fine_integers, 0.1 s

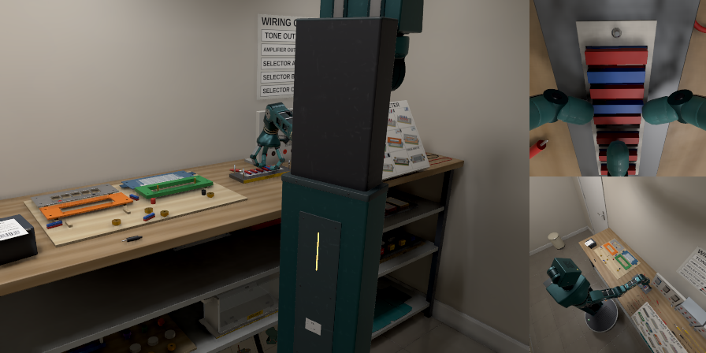R 297 539 26, -16 4 -99, -70 -71 8, 38, tips 0 -31 137, 27 15 137, -18 11 132. Base. Camera -1008 -485 503, 75 59 -29, 62 -78 2
29693,53895,2620,28739,-11933,-2504,3843,0,-3064,13665,2672,1543,13669,-1823,1053,13222,0,0,0

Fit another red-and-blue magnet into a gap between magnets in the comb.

29692,53912,2455,28741,-11936,-2502,2393,0,-2379,13312,1786,1051,13181,-1816,1010,13149,-5,-1,1
